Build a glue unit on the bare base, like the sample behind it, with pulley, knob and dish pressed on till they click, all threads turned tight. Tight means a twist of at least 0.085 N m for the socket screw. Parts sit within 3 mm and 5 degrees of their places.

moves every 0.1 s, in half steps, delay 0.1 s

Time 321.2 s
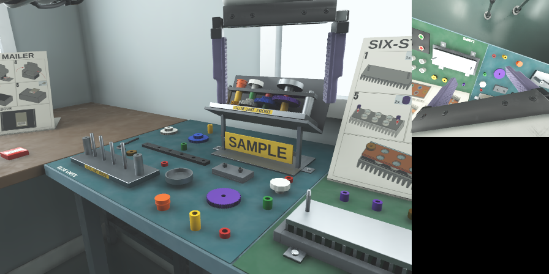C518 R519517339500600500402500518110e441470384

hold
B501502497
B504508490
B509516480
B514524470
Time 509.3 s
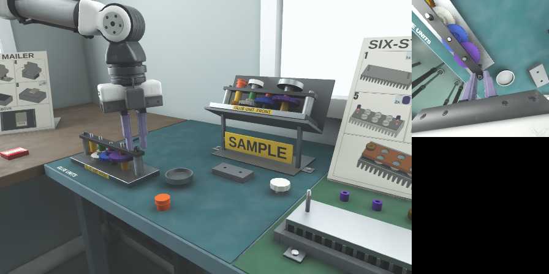C518 R463550395500600500590500544016e375471404

hold
hold
hold
R501500501500508500500
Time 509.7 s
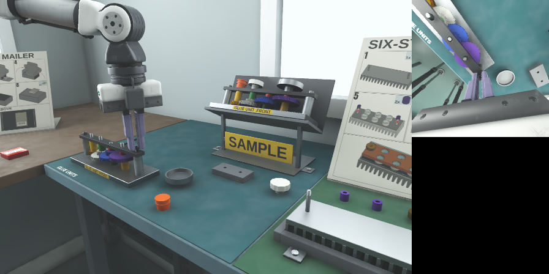C518 R463550395500600500590500543008e375471404

R501500501500544500500
R501500501501584499500
R501500501501608499500
R500500500500614500500
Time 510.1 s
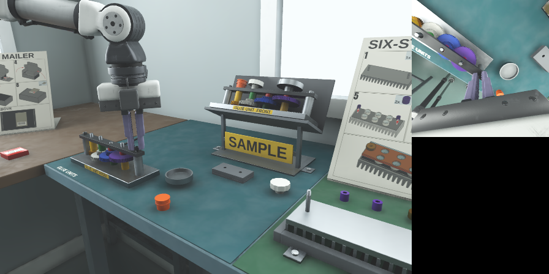C518 R463549395500600500600500497008e375473404

R500500500500614500500e498524504
R500500500500614500500
R500500500500614500500
R500500500500614500500
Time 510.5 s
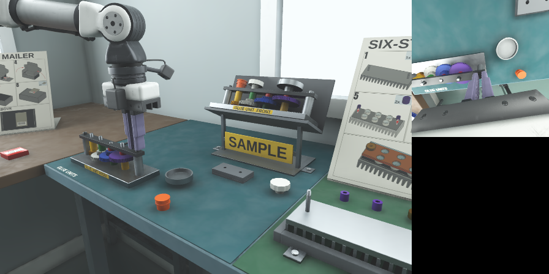C518 R463549395500600500567500426008e375477405

R500500500500614500500
R500500500500612500500
R500500500500612500500e497522503
R500500500500614500500
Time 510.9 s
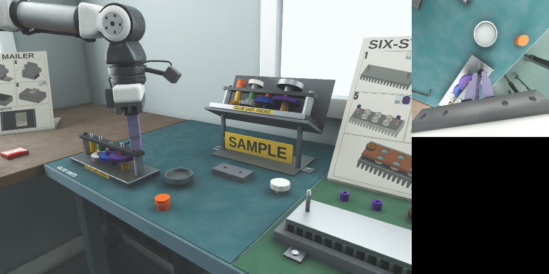C518 R463549394500600500495500400008e374481406

R499500501500614500500
R499500501500614500500
R500500503500612500500
R500500503500612500500
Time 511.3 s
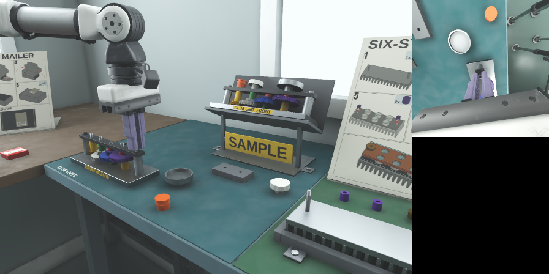C518 R463549394500600500425500434008e374484406

R500500503500614500500
R500500503500614500500
R500500503501614499500e500514500
R501502501501612499500
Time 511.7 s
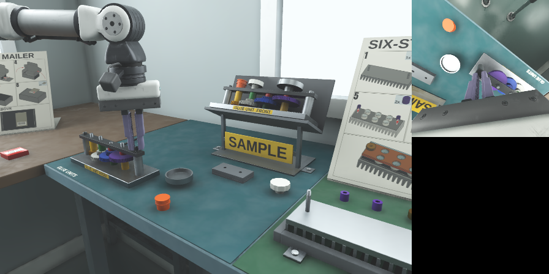C518 R463549394500600500400500508008e373486406

R501502501501612499500
R501500501501614501500
R501502501500614500500e501512501
R501502501501614499500
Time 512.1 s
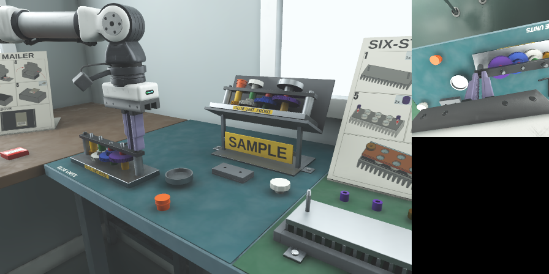C518 R463549394499600500436500576008e374488406

R501502501501612499500
R501502501500606500500
R501502501500570500500
hold
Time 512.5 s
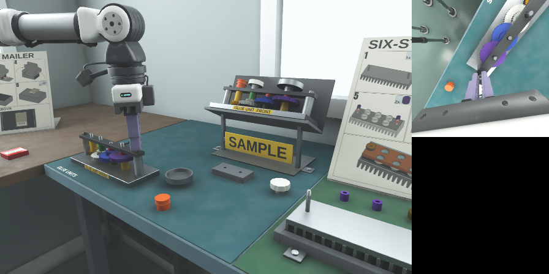C518 R463549394500600500498500600008e373489406

hold
hold
R501500501500500500510
R501500501500500500508
hold
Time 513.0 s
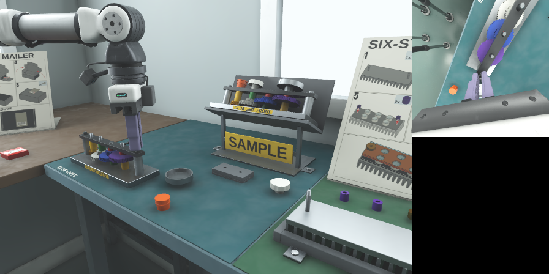C518 R463549394499600500501500600008e374489406

hold
hold
hold
R500500500501476499500e497508500
R500502500501434499500
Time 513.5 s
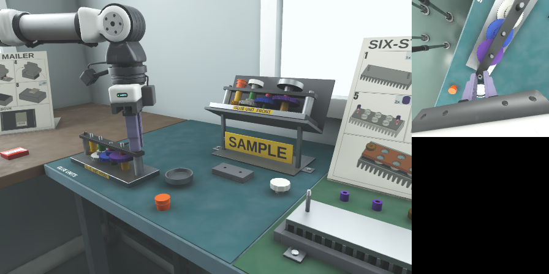C518 R463549395500600500500500600016e373490406

R500502500500400500500
R500502500500388500500
R500498500500386500500
R499498499500386500500
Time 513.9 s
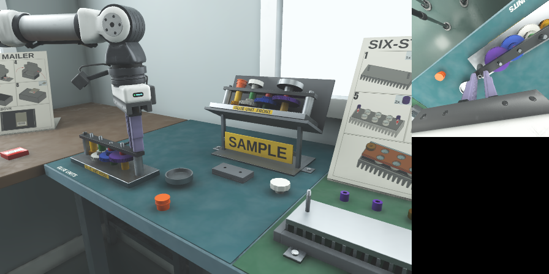C518 R463550395500600501437500578016e373489406

R500500500499386499500
R501500499499386499500
R500500500500386500500
R500500500500388500500
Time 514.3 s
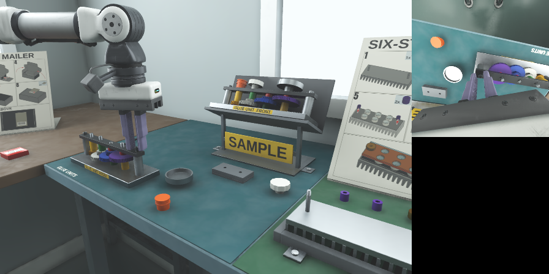C518 R463550395500600500400500509016e374486406

R500500500500388500500
R500500500500386500500
R500500500500386500500
R500500500500386500500
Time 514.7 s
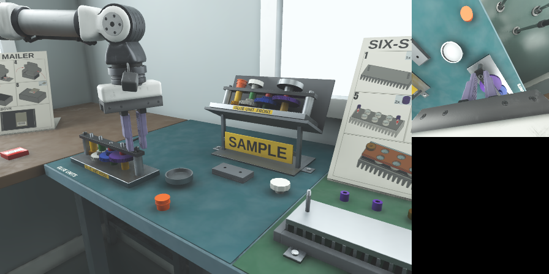C518 R463550395499600500424500435016e374484406

R500500500500388500500
R500500500500388500500
R500500500500386500500
R500500500501386499500
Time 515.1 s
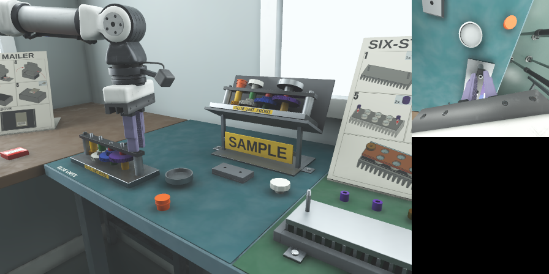C518 R463550395499600500492500400016e374481406

R500500500501386499500
R500500500500386500500
R500500500499386499500
R500500500500388500500
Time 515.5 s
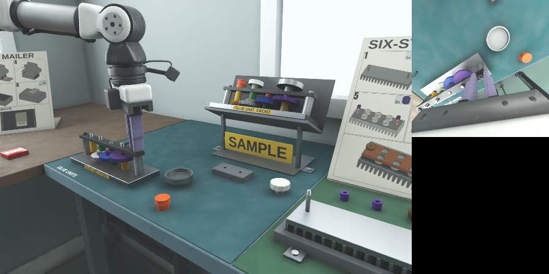C518 R463550395499600500566500425016e375478405

R500500500500388500500
R500500500500386500500
R500500500500386500500
R500498500500386500500
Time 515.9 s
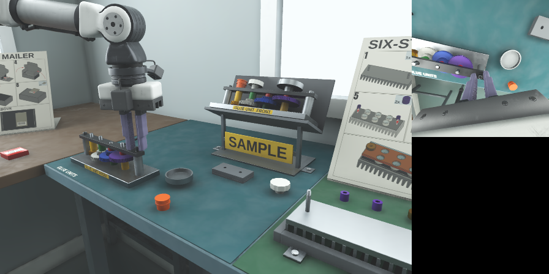C518 R463550395500600500600500495016e375474405

R500498500500410500500
R500500500500452500500
hold
hold
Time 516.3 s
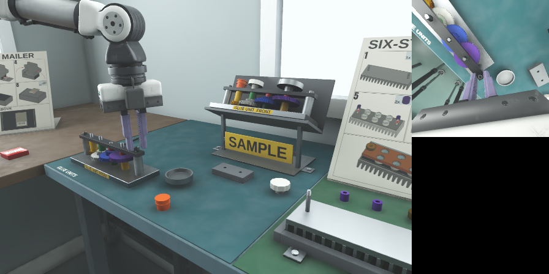C518 R463550395500600500590500544016e375472404

R500500500500502500484
hold
hold
hold
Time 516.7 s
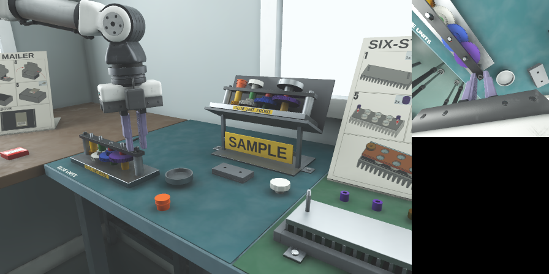C518 R463550395500600500590500544016e375472404

hold
hold
R501500501500524500500
R501500501500566500500
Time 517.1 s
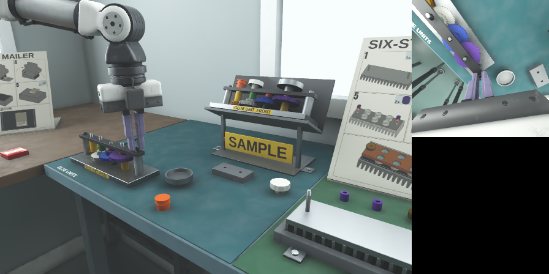C518 R463550395500600500590501543008e375472405

R501500501500598500500
R500500500500612500500
R500500500501614499500e496524501
R500500500500614500500
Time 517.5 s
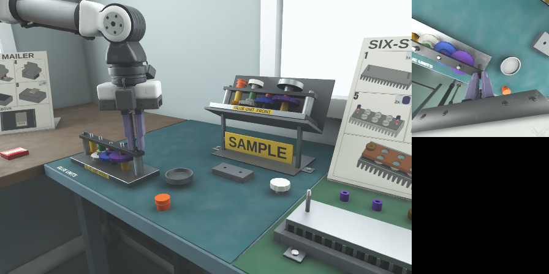C518 R463550395499600500597501477008e375475405

R500500500500612500500
R500500500500612500500
R500500500500612500500
R500500500500614500500
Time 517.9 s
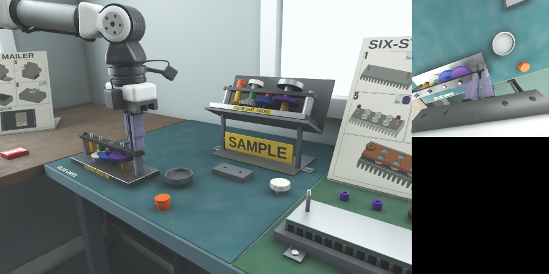C518 R463550394499600500552500415008e374479405

R500500500500614500500e497524503
R500500500500614500500
R500500500500614500500
R499500501500614500500
